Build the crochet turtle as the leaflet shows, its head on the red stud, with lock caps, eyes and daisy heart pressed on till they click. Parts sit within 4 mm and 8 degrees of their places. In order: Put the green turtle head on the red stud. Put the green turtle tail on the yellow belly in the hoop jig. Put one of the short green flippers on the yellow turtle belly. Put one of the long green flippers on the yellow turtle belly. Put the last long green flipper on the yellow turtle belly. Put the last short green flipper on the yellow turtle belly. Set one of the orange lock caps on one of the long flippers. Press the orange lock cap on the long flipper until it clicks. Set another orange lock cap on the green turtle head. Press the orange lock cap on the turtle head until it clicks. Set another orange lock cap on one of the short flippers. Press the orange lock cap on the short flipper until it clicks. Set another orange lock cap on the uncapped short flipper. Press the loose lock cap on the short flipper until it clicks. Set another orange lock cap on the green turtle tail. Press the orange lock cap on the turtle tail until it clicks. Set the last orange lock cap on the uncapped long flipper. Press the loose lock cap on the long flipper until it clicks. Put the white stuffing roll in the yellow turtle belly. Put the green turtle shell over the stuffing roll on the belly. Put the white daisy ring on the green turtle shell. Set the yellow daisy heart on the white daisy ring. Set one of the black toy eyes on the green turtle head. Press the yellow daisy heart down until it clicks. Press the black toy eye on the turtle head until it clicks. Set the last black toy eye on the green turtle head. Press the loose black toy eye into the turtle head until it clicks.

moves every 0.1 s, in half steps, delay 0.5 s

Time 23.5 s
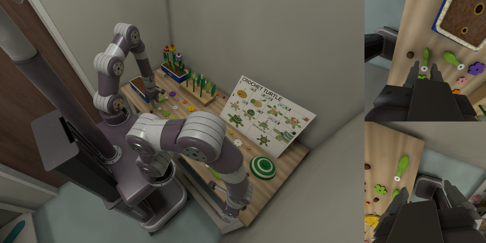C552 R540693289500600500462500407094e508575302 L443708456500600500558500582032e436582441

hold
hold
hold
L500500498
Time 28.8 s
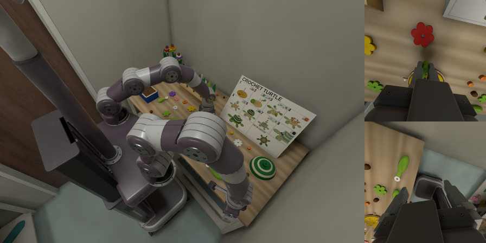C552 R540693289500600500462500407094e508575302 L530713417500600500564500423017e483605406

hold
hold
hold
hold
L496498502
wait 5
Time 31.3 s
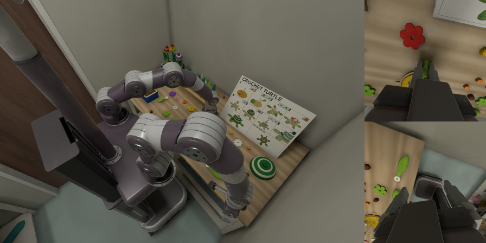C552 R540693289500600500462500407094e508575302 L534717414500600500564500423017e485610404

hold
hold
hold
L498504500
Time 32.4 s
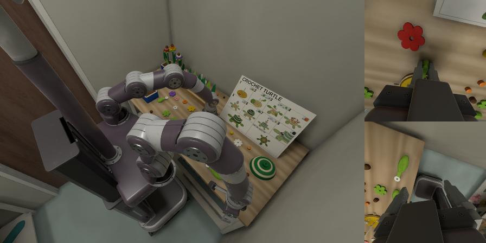C552 R540693289500600500462500407094e508575302 L534719414500600500564500423017e485612404

hold
L498484500500500500520
L494470502500498500500
L477464516500494500500
L454464532500486500500
L434468550500462500500
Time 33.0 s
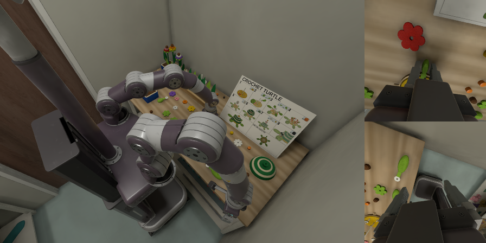C552 R540693289500600500462500407094e508575302 L534719414500600500564500423028e485612405

L419474563500436500500
L413482567500420500500
L413488565500412500500
L415492563498408502500
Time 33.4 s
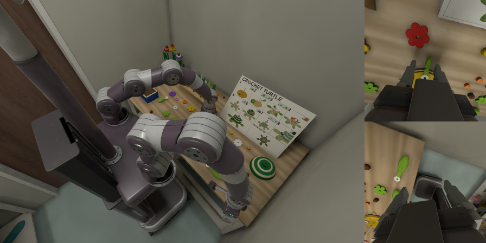C552 R540693289500600500462500407094e508575302 L530713417500600500568500427048e482604406

L419494561498408502500
L423496559500408502500
L425496558500406502500
L424498556500406500500
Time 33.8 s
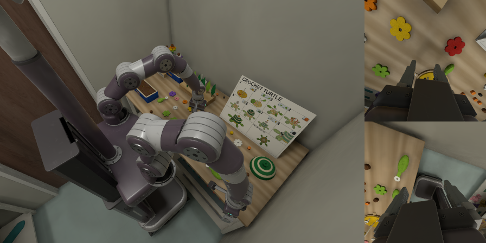C552 R540693289500600500462500407094e508575302 L514709429501600500594499465048e476596413

L424498556500408500500
L422500557500408502500
L423500559500408502500
L421500561500408500500
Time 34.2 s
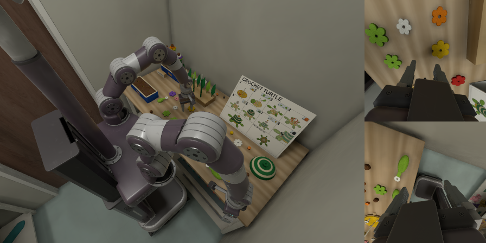C552 R540693289500600500462500407094e508575302 L498708441500600500595500532048e467591422

L419500563502408500500
L419502561502414502500
L422502557500424502500
L434502550500440500500
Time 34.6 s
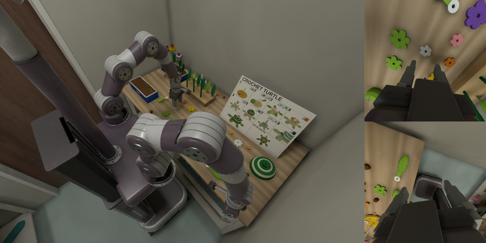C552 R540693289500600500462500407094e508575302 L482708453500600499553500585048e458588431

L445500541500454500500
L458500530500468502500
L470500523502480502500
L483500513502490502500
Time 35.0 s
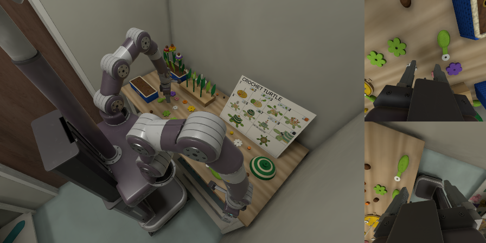C552 R540693289500600500462500407094e508575302 L463708467501600500484500599048e445588441

L491498507500494500500
hold
hold
L498500498
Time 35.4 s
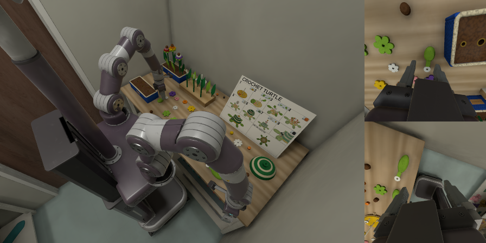C552 R540693289500600500462500407094e508575302 L455708474500600499460501592048e440588445

hold
hold
hold
hold
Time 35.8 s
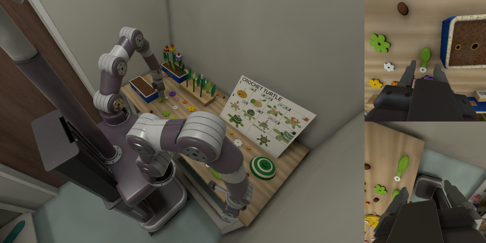C552 R540693289500600500462500407094e508575302 L453708475500600500456500590048e438589446

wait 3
L494510495
L487522491
L483532491
L485536493
L492532497
L496526498
L498516500
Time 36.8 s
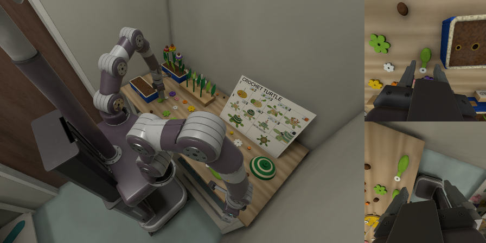C552 R540693289500600500462500407094e508575302 L453709475500600500457500590048e438589446

L498508500
L498502500
L498500498
L500500498500500500460
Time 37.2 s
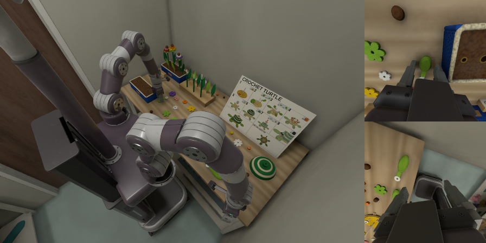C552 R540693289500600500462500407094e508575302 L450717473500600500457500590048e439594449

L500498498500500500460
L498498500502500500460
L498498500502500500490
L498498498500500500490
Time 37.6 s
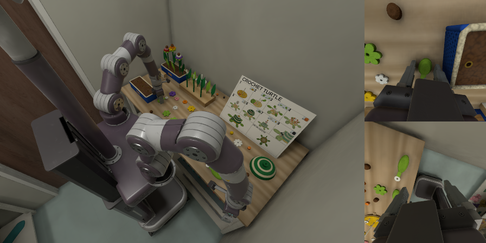C552 R540693289500600500462500407094e508575302 L450719473500600500457500590048e439597450

L498498498500500500490
hold
hold
hold
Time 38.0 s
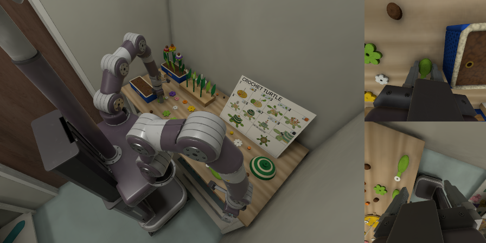C552 R540693289500600500462500407094e508575302 L450720473500600500457500590033e439597450

hold
L500486498
L504476496
L518474480500506500500
L537476463498514500500
L556482447498532500500
L567488436500552500500
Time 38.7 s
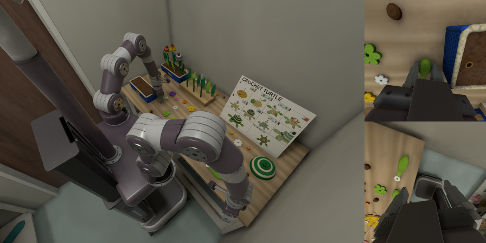C552 R540693289500600500462500407094e508575302 L450719473500600500457500590033e439597450

L570492430500566500500
L570494430500572498500
L570496430498576498500
L570498430498580500500
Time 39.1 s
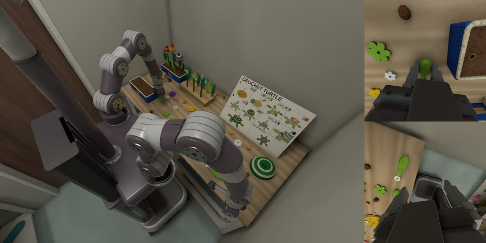C552 R540693289500600500462500407094e508575302 L455715469500600500461500592033e442592446

L569498432498582500500
L569500432498582500500
L570500430498582498500
L570500430498580498500
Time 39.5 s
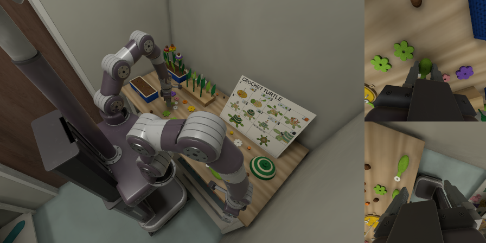C552 R540693289500600500462500407094e508575302 L470713456500600501505499600033e452590436

L567500434500572498500
L561502441500562498500
L552500450498546498500
L541500459498534500500
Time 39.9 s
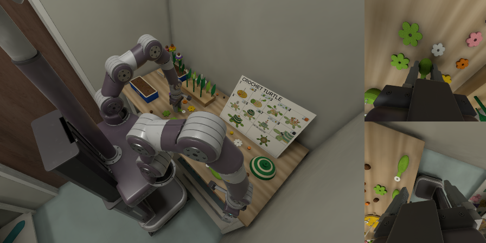C552 R540693289500600500462500407094e508575302 L485712442499600501561500580033e463591426

L530500471500524500500
L518500480500516498500
L511500489498510498500
L503500494
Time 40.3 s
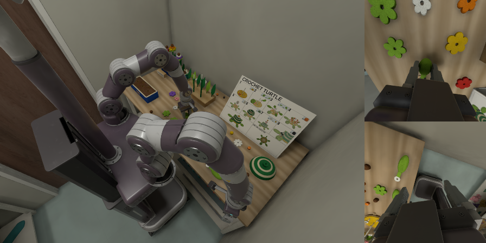C552 R540693289500600500462500407094e508575302 L501713426500600501594500534033e472593413

hold
L498498500
hold
L498498500
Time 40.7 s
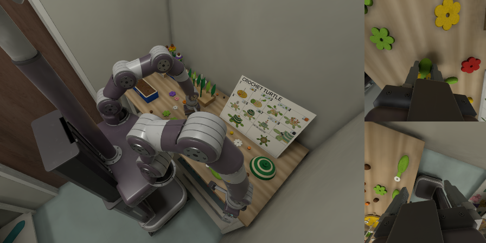C552 R540693289500600500462500407094e508575302 L508713421500600500598500518033e474595410

hold
hold
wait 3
L496498502
hold
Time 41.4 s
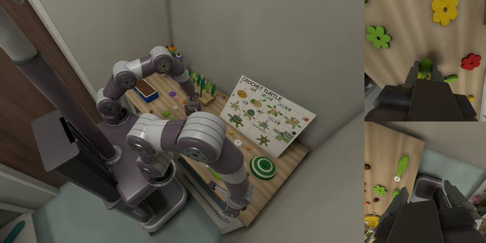C552 R540693289500600500462500407094e508575302 L508713420500600500599500517033e475595410

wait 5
L504502502
L512506505
L517508509
L517506509
L510506505502502500500
L504504502
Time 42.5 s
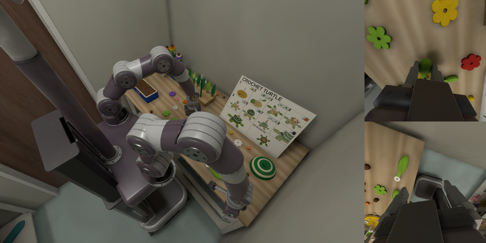C552 R540693289500600500462500407094e508575302 L508713420500600500599500517033e474595410

L500504500500500498500
L498506500
L498506502
L498506502
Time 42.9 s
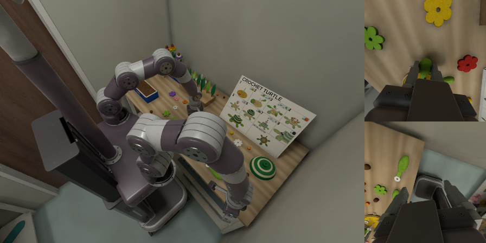C552 R540693289500600500462500407094e508575302 L512715422500600500599500517033e476598411

L498504500
L498504498
hold
hold
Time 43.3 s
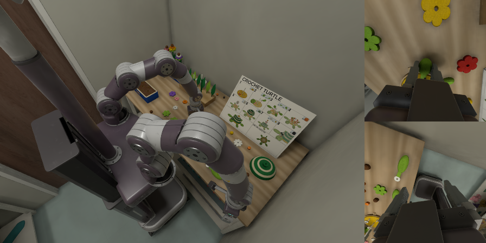C552 R540693289500600500462500407094e508575302 L512717422500600500599500516033e477599411

hold
hold
hold
L496502500
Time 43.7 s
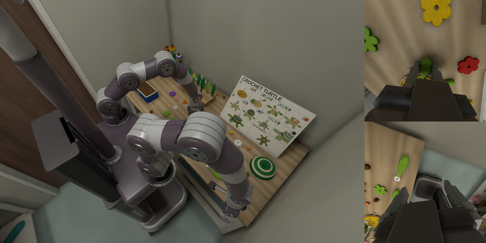C552 R540693289500600500462500407094e508575302 L513718422500600500599500516033e477601411

L496506500
L498506502
L498504502500500500511
L498500500
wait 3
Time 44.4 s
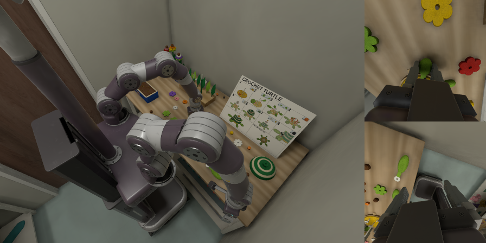C552 R540693289500600500462500407094e508575302 L512719422500600500599500516033e478601411

hold
R497502512500502500460 L498486500
R494506527500506500460 L494472502500502500500
R491510543500510500460 L481460512500508500500
R489516557500514498500 L464454525500518500500
R486520573502520498500 L447452538500536500500
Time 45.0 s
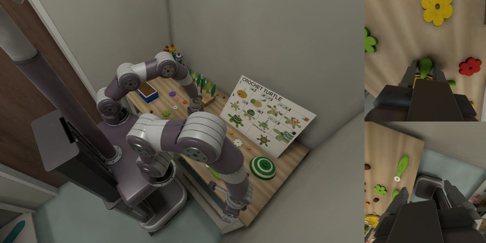C552 R540693289500600500462500407094e508575302 L512719422500600500599500516044e478602411

R485524588502526500500 L432450550500552500500
R486528595502530500471 L424452556502564502500
R486528595502532498500 L422456557502570502500
R485524588504528498500 L422460557500572502500
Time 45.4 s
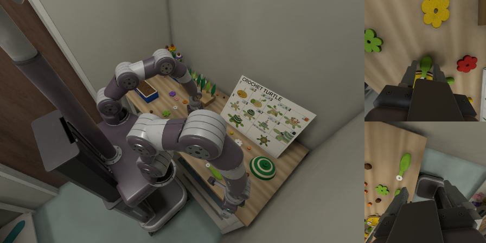C552 R539695294499600499458499409094e509575305 L511714423500600500599500514044e476597411

R487522581504526500500 L422460557500568502500
R488520569502520500500 L432466550502556502500
R491516557502514500500 L443472541502542502500
R493510543502510500500 L460482527502526502500
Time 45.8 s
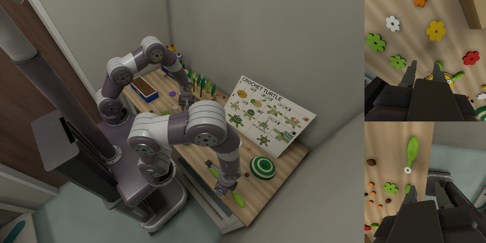C552 R537701312500600499442499418048e512578314 L498704433501600500598499478044e465586417

R494508531502506500500 L473488518500514502500
R497504516502504500500 L487494509500506502500
R499502508
L498498498
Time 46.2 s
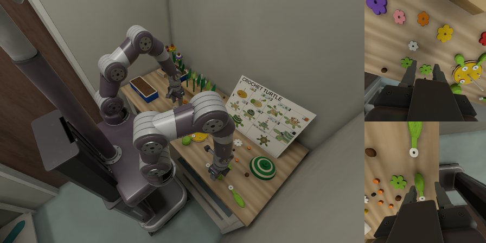C552 R534706329500600499428499431048e514581325 L483696444501600500576499435044e453578422

R498498500
hold
hold
hold
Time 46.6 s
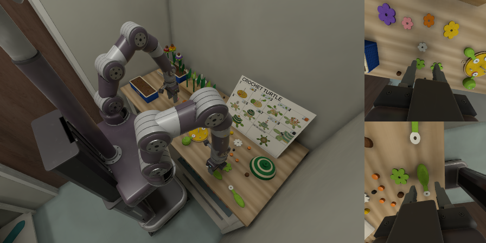C552 R533708335500600499424499435048e515583330 L477693449501600500567499426044e449576424

R503510494
R507522487
R509532487
R507536489
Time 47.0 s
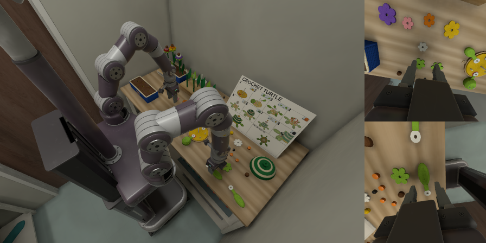C552 R533708336500600500424500435048e515583330 L477693449500600500567500426044e449576424

R503532494
R500524496
R498516498
R498508500
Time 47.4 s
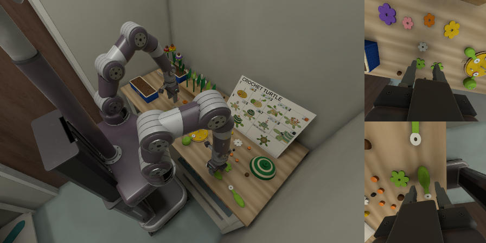C552 R534711334499600500424499435048e517585330 L477693449500600500567500426044e449576424

R498504500
hold
hold
R500498500500500498460
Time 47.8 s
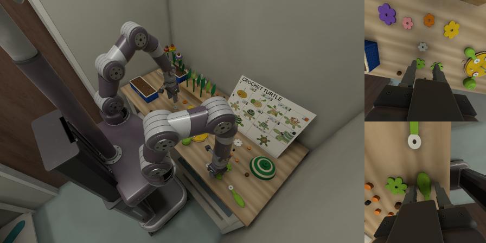C552 R535718333499600500424499435048e521592330 L477693449500600500567500426044e449576424

R500498500500500498460
R498498500500500500460
hold
hold
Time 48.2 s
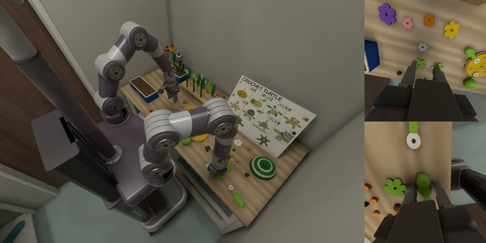C552 R535719333500600500424499435048e522593330 L477693449500600500567500426044e449576424

hold
R498486500
R496474504
R494470523500506500500
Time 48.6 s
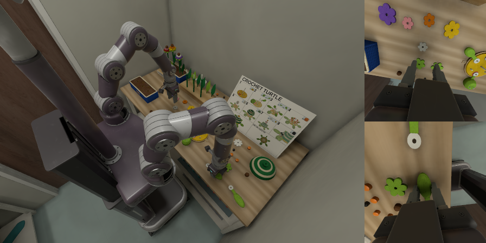C552 R535719333500600500424500435033e522593330 L477693449500600500567500426044e449576424

R490474545500512500500
R486480569502520500500
R483488588502530500500
R484494596502536500500
R482498594502538502500
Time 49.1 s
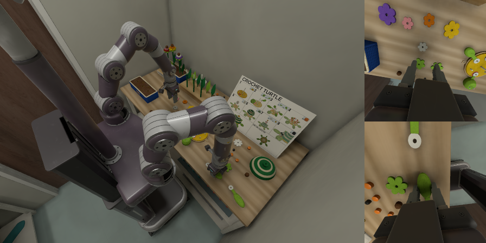C552 R535717334500600500424500435033e520591330 L477693449500600500567500426044e449576424

R481500590504538502500
R483500584504534500500
R486500569502526500500
R488500555502520502500
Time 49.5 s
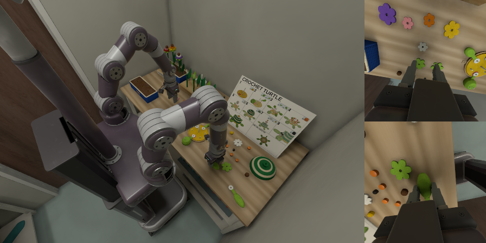C552 R533712347501600499415500447033e515588339 L477693449500600500567500426044e449576424

R491500541502514502500
R494502529502508500500
R495500516502504500500
R497498508
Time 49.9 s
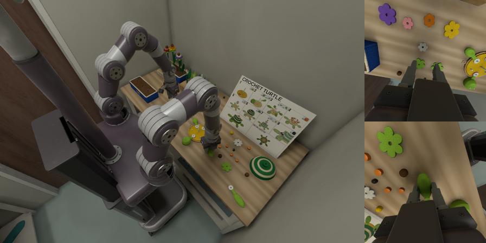C552 R529713366501600499404500471033e511589351 L477693449500600500567500426044e449576424

R498498502
hold
hold
hold
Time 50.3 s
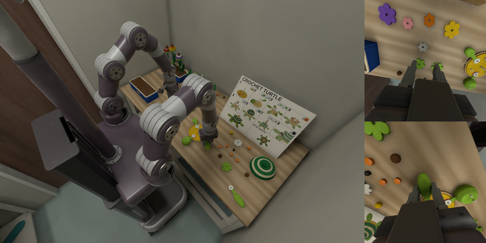C552 R528713376500600500402500482033e508591357 L477693449500600500567500426044e449576424

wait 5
R500500498
hold
R500498498
hold
hold
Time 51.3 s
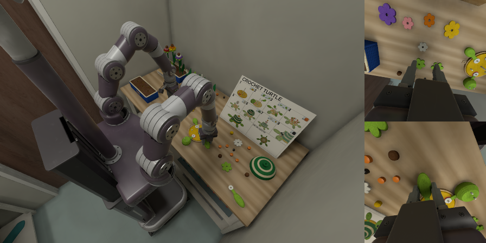C552 R527713377500600500402500483033e508591357 L477693449500600500567500426044e449576424

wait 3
R488502495
R477506490
R475506488
R477506488
R483506491
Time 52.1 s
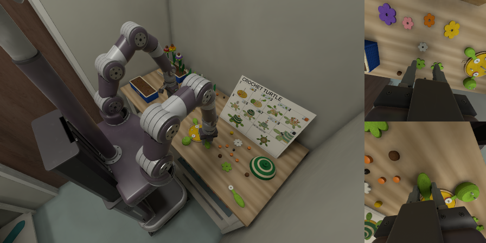C552 R528713377500600500402500483033e509591357 L477693449500600500567500426044e449576424

R490506495
R494506499
R496506498
R498504498
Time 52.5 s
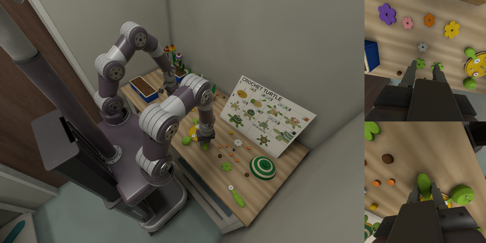C552 R523714375500600500402500483033e507591357 L476693449500600500567500426044e449576424

R498504498
R498506498
hold
R500502498
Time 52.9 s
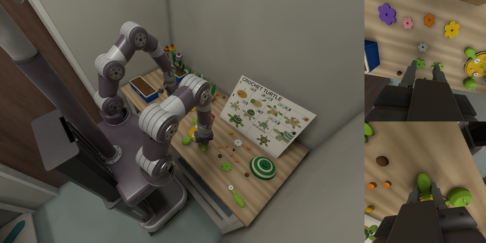C552 R522716375500600500402500483033e507592358 L477693449500600500567500426044e449576424

hold
hold
hold
hold
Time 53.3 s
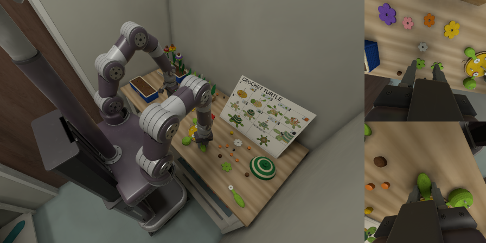C552 R521717374500600500402500483033e507593358 L476693449500600500567500426044e449576424

R498502500
R498506500
R500506498
R500502498500500500511
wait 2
